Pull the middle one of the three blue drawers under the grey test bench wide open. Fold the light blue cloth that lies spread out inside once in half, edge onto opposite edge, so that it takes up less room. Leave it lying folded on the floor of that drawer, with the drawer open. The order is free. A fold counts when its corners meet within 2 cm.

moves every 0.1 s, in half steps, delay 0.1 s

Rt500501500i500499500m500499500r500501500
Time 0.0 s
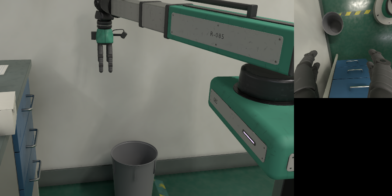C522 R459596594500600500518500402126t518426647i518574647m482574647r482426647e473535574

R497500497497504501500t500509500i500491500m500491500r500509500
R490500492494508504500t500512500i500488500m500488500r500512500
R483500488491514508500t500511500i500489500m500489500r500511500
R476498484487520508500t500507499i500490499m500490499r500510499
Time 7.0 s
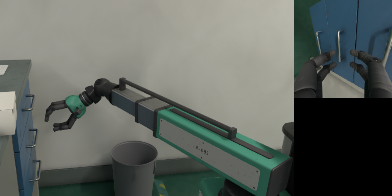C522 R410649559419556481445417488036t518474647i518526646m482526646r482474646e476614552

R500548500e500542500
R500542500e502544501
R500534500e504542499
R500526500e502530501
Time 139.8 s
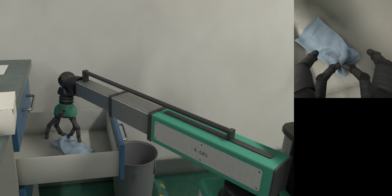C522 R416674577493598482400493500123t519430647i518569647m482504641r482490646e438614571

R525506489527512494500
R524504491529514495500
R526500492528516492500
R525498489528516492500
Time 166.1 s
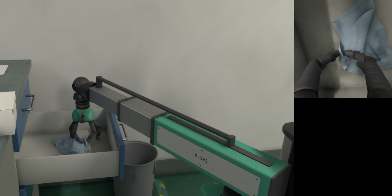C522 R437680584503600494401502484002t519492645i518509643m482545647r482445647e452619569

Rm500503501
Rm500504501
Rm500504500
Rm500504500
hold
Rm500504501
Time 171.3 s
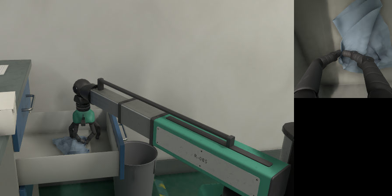C522 R437681584501600503402501481000t519492646i518506642m482546646r482445647e454619565

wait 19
R500502500497500495500
R499500502496500492500
Rm500499501
R500502500m500498502
hold
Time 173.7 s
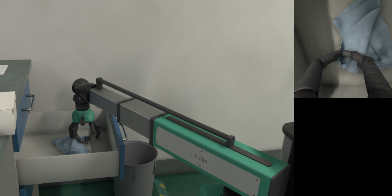C522 R437681584503600501402503481000t519492646i518506642m482547646r482445647e452619566

Rm500497503
Rm500506501
R500502500
Rm500513500
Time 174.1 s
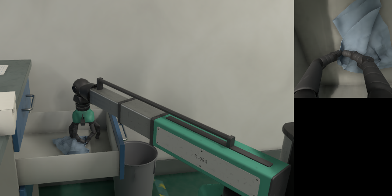C522 R437681584502600501402502481000t519492646i518506642m482546646r482445647e453619566

Rm500515498
Rm500518497
Rm500515497
Rm500504501
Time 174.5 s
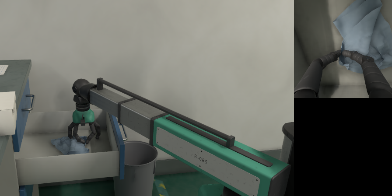C522 R437681584502600501402502481000t519492646i518506642m482560645r482445647e453620566

Rm500498503
Rt500513494m500497503
Rm500499503
Rm500501502
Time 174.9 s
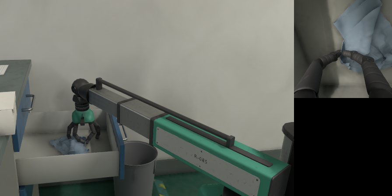C522 R437681584503600501402503481000t519492646i518506642m482566645r482445647e452619566

Rm500502501
Rm500503501
Rm500503500
Rm500504500
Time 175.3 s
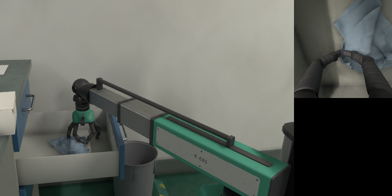C522 R437681584502600501402503481000t519493646i518507643m482570646r482445647e453619566

Rm500504500
Rm500504500
Rm500504499
hold
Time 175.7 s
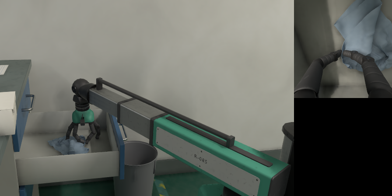C522 R437681584503600501402503481000t519493646i518507643m482576645r482445647e452619566

hold
R500496500
R500484500e494484500
R500470500e496470501
R500460500e496462499
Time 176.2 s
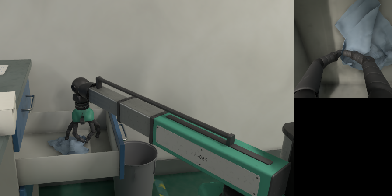C522 R437679584504600501402504481000t519493646i518507643m482579644r482445647e452618566

R500462500e498462499
R500474500e498474499
hold
hold
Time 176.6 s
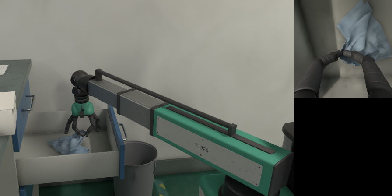C522 R437672584504600501402504481000t519493646i518507643m482579644r482445647e452611566

hold
hold
R494500498500486500500
R488500498499472502500
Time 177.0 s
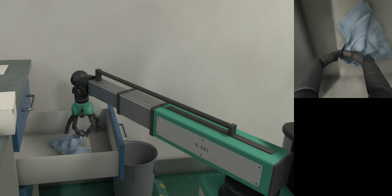C522 R437672584504600501402504480000t519493646i518507643m482579644r482445647e452611566

R485500499499466504500
R486500497499464504500
R486500497499464502500
R488500498499466502500
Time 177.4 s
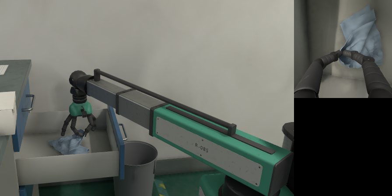C522 R434672584502600501411502455000t518493646i518507643m482579644r482445647e450611566

R488500498499466502500
R488500498499470502500
R492500497497482501500
R498500499
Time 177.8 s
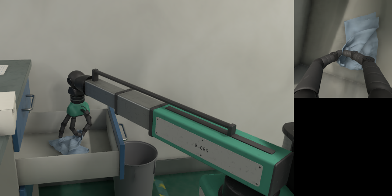C522 R431672583500600500424500436000t518493646i518507643m482579644r482445647e449611565

hold
hold
R499500502492500493500
R497498503482500484500
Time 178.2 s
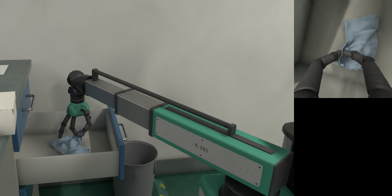C522 R431672583501600499424500435000t518493646i518507643m482579644r482445647e448611566

R497494503477500480500
R497490503475500479500
R499486504475500479500
R497484501477500482500
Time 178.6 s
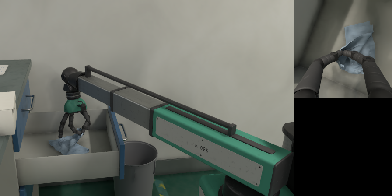C522 R431670584515597482424500435000t518493646i518507643m482579644r482445647e440611575

R497490501487500489500
hold
hold
hold
R500500500
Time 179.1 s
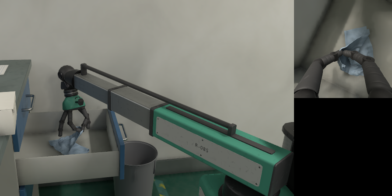C522 R431668584522594474424500435000t518493646i518507643m482579644r482445647e435611582

R500502500
R500510500e500512500
R500522500e500522500
R500528500e500528500
R500522500e500522500
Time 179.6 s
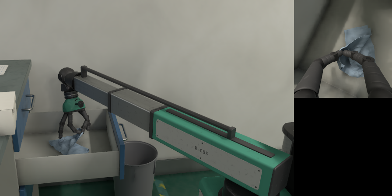C522 R431672584522594474424500435000t518493646i518507643m482579644r482445647e435613582

hold
hold
hold
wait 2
R500490500e499492502
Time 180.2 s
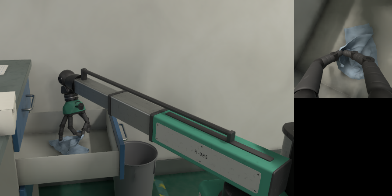C522 R431674584522594474424500435000t518493646i518507643m482579644r482445647e435616582

R500478500e499478502
R500468500e500468500
R500470500e500470500
R500482500e500484500
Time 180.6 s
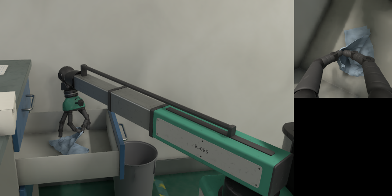C522 R431669584522594474424500435000t518493646i518507643m482579644r482445647e435612582

hold
hold
R491508497508498507500
R479514493517496512500
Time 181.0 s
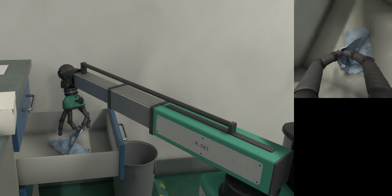C522 R430667584521594475424500435000t518493646i518507643m482579644r482445647e435609582

R474514489524494516500
R472512490525494519500
R470508490525496521500
R468506489523496520500
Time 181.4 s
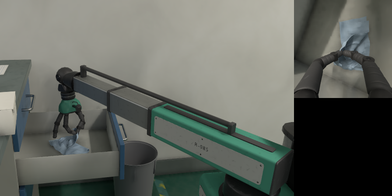C522 R424670582509599492427502432000t518493646i518507643m482579644r482445647e436609571

R468502489519496519500
R467500491515496518500
R467500491509496516500
R467498491506496515500
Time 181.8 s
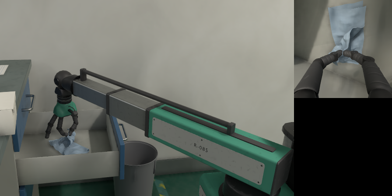C522 R417671580496600506429501430000t518493646i518507643m482579644r482445647e438609561

R467496491506496513500
R467496491506496513500
R469496492504496514500
R473496493503496511500
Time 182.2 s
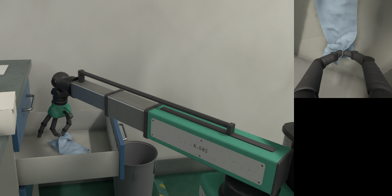C522 R409670579486598510431497428000t518493646i518507643m482579644r482445647e437609557

R483498494502496507500
hold
R500500500
hold
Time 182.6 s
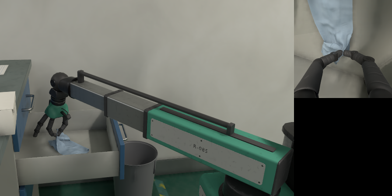C522 R406669578481598510433495426000t518493646i518507643m482579644r482445647e436609555

R500502500
R500510500e500510500
R500524500e500524500
R500536500e500536500
R500534500e500534500
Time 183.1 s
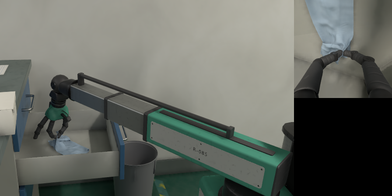C522 R406673578481598510433495426000t518493646i518507643m482579644r482445647e437612555

R500520500e500520500
hold
hold
R500498500
hold
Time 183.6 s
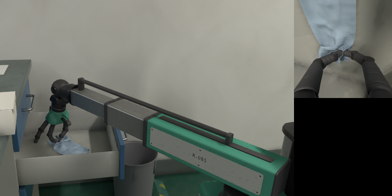C522 R406677578481598510433495426000t518493646i518507643m482579644r482445647e437617555

R494500498499498497500
R488502498496496494500
R482504496494494494500
R483504494494494494500
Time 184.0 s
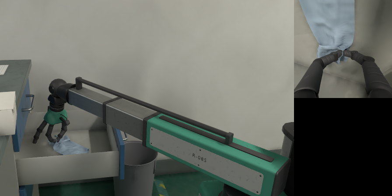C522 R404677577484598508434495425000t518493646i518507643m482579644r482445647e434616556

R483502494494494494500
R482502496494494494500
R488502498496496494500
hold
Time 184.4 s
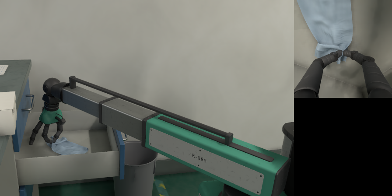C522 R400677576488599503437495422000t518493646i518507643m482579644r482445647e428616558

hold
R500500500
R500504500
R500508500
R500510500
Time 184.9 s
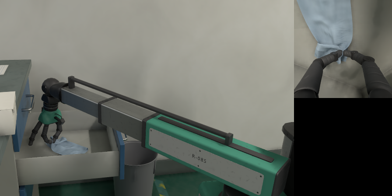C522 R400678576489599503437495422000t518493646i518507643m482579644r482445647e427617559

hold
hold
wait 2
Rt500493501i500514504
hold
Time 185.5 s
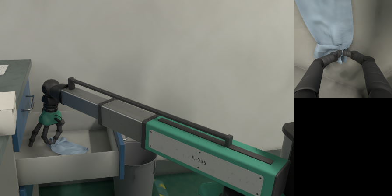C522 R400679576489599503437495422000t518493646i518507643m482579644r482445647e427618559

Rt500493501i500514503
Rt500496501i500513501
Ri500512500
Ri500512500
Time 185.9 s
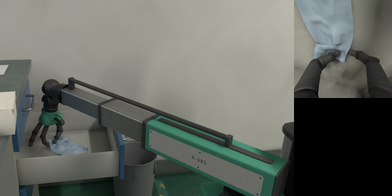C522 R400679576489599503437495422021t518486647i518523647m482579644r482445647e427618559

Ri500511500
Ri500507500
hold
hold
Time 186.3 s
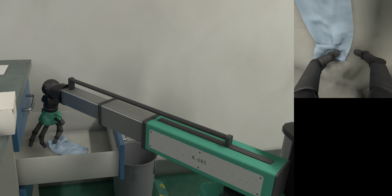C522 R400679576489599503437495422035t518485647i518536647m482579644r482445647e427618559

R500496500
R500482500e500482500
R500466500e500466500
R500454500e503458499
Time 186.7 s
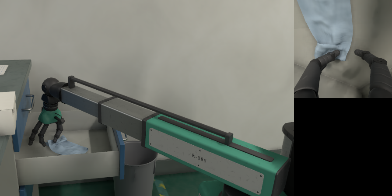C522 R400676576489599503437495422036t518485647i518537647m482579644r482445647e427616559

R500452500e503456499
R500456500e500458500
R500472500e500472500
hold
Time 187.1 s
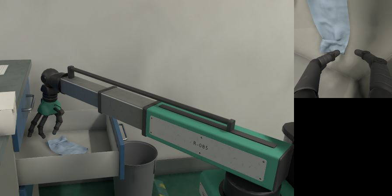C522 R400667576489599503437495422036t518485647i518537647m482579644r482445647e427607559

hold
R513502498495506496500t500491500m500487504r500517500
R527502494491514491500t500469500i500508500m500467502r500509500
R540500492488520485500t500463500i500517500m500478501r500497500
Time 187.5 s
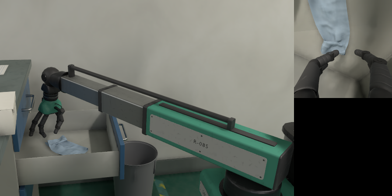C522 R402667576491600500435494424042t518479647i518538647m482571647r482454647e427606559

R547500492484522484500t500469499i500519500m500494499r500486500
R542498495485520487500m500505499
R534498494489516490500
R518498496492508493500
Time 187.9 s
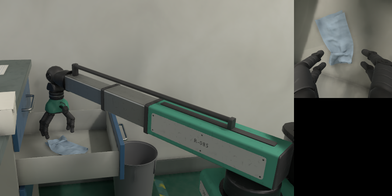C522 R412667574500600491423494436098t518443647i518557647m482557647r482443647e430605563

R506500500497502497500
hold
hold
R487502508501508504500
R473502516503516509500
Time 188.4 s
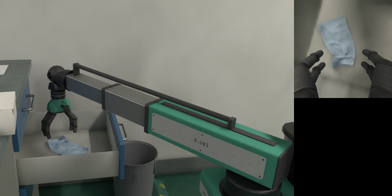C522 R413666573502599489422495438100t518442647i518558647m482558647r482442647e431605564

R465500524504520512500
R461498527504522514500
R462498525504522512500
R470500520503518509500
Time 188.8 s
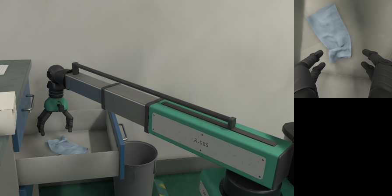C522 R406666578493599491415489449100t518442647i518558647m482558647r482442647e429605567

R484500509502510507500
R495500503
hold
hold
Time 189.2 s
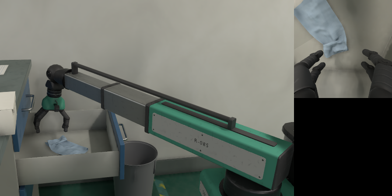C522 R402666581487599494411486457100t518442647i518558647m482558647r482442647e428606568

hold
R500510500e500510500
R500526500e500526500
R500542500e498538499
R500548500e498544499
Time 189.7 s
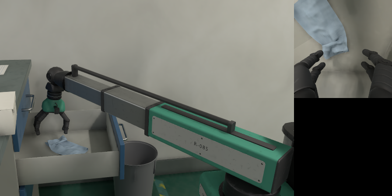C522 R402670581487599494411486457100t518442647i518558647m482558647r482442647e428608568

R500546500e500544500
R500534500e500534500
R500516500e500516500
hold
